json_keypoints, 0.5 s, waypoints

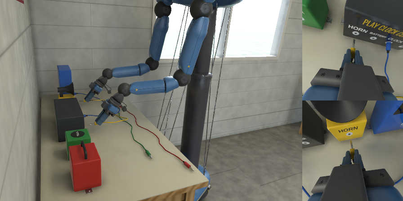R 589 -257 869, 63 -6 -77, -3 -100 5, 14. L 589 117 868, 63 -6 -78, 4 -99 10, 15. Base. Camera 816 1262 1405, -40 -86 -33, -91 40 5
{"right": {"points": [513.6, -249.7, 962.3, 589.9, -239.9, 868.6, 588.8, -273.9, 870.3]}, "left": {"points": [513.7, 124.0, 960.9, 589.6, 100.0, 869.4, 588.4, 134.3, 865.9]}, "base": [0.0, 0.0, 0.000]}

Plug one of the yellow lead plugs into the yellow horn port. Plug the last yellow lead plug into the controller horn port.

{"right": {"points": [521.4, -252.0, 955.2, 597.2, -246.4, 861.8, 597.3, -266.3, 862.8]}, "left": {"points": [521.2, 126.8, 953.0, 596.6, 107.0, 861.1, 596.5, 127.4, 858.9]}, "base": [-0.1, 0.0, 0.000]}
